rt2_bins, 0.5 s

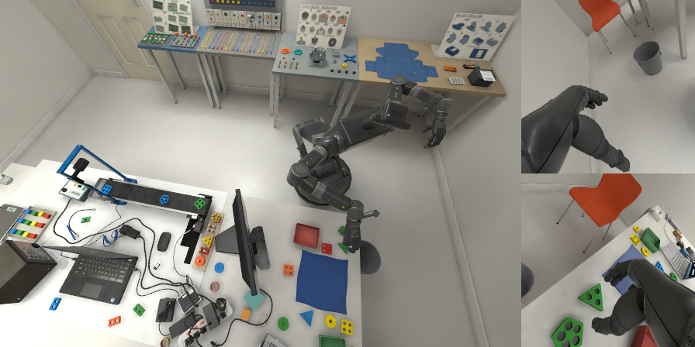R 601 -367 80, -1 0 -100, 95 -32 -1, 65, tips 15 7 124, 24 87 126, 7 87 126, -10 40 66, -22 39 60. L 248 472 73, 1 0 -100, -91 42 0, 96, tips 15 12 123, 21 -106 124, 4 -106 125, -13 -107 122, -28 -104 102. Base. Camera 602 -823 1163, -45 15 -88, 38 92 -3

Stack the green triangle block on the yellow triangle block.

0 145 120 113 128 128 128 82 128 128 128 128 128 128 128 128 128 128 128 128 128 128 128 128 128 128 128 128 128 0 128 128 128 128 128 128 128 128 128 128 128 128 128 128 128 128 128 128
